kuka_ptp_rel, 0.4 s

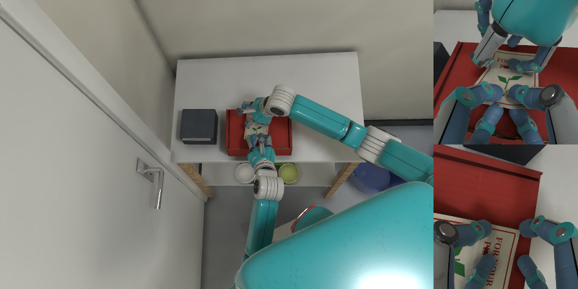R joints 42 4 -29 77 27 -80 101, 542 -13 104, 34 32 -89, 54 -84 -9, 39, tips 0 -27 123, 26 0 123, 0 26 123, -24 0 122. L joints 3 -7 -38 107 -27 -58 154, 453 8 122, 83 -23 -51, 12 -82 56, 13, tips 0 14 123, 13 0 123, 0 -13 123, -14 0 123. Torso joints 531. Base. Camera 92 137 1228, 34 0 -94, -40 -90 -14

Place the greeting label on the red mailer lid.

R: GRIP(39.2)
R: SET_ring({ring_x -2.3, ring_y 0.0, ring_z 1.0})
L: PTP_REL {A1 -0.86, A2 0.31, A3 -0.37, A4 1.67, A5 0.04, A6 -0.74, A7 -0.51}
L: GRIP(38.2)
L: SET_thumb({thumb_x 0.0, thumb_y 4.1, thumb_z 0.1})
L: SET_index({index_x 4.2, index_y 0.0, index_z -0.2})
L: SET_middle({middle_x 0.0, middle_y -8.7, middle_z -1.0})
L: SET_ring({ring_x -3.4, ring_y 0.0, ring_z 0.2})
